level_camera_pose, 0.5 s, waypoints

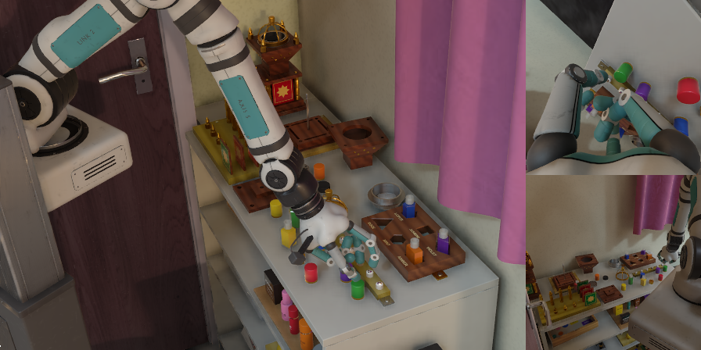R 90 1043 1228, 48 87 -12, -2 15 99, 30, tips 0 -26 146, -21 7 88, -10 -14 112, -15 22 146, -39 -13 146. Base. Camera 1115, -4 55 83, 100 8 0
R523761557548587488498515599030t500500500i500500500m500500500r500500500l500500500 B500500500

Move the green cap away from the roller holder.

R523771557548587488497515599032i501499506m499497493
